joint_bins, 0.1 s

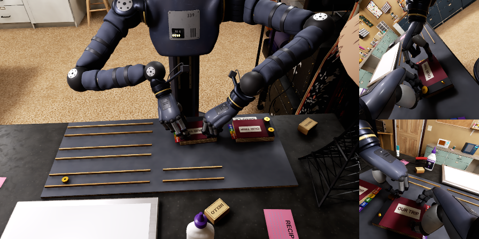R joints 53 36 -68 123 30 -75 87, 488 -14 813, 3 42 -91, 100 0 4, 47, tips 15 16 124, 24 78 125, 6 77 125, -10 40 66, -21 39 59. L joints 95 42 -108 100 109 -41 -29, 515 84 811, 1 0 -100, -22 97 0, 0, tips 13 -45 120, 23 -59 125, 6 -54 120, -10 -40 59, -21 -40 53. Torso joints 571. Base. Camera 1180 -25 1491, -74 -1 -68, 2 100 -4

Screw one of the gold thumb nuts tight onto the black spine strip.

128 128 128 128 128 128 128 127 128 128 128 128 128 128 128 128 128 128 128 128 128 128 128 125 126 133 123 135 119 111 0 128 132 131 128 126 129 128 128 128 128 128 127 128 128 127 128 128 128 128
